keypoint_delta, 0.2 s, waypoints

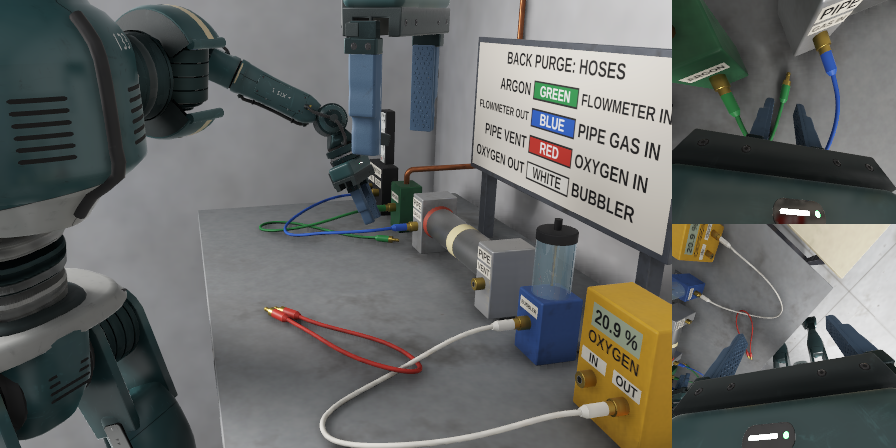R 50 87 528, 0 100 0, -46 0 -89, 110. L 70 384 1246, 40 90 -16, -37 0 -93, 29. Base. Camera 1288, 0 31 95, 100 0 0

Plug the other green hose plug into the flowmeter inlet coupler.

R500500500 L511514496 B500500500
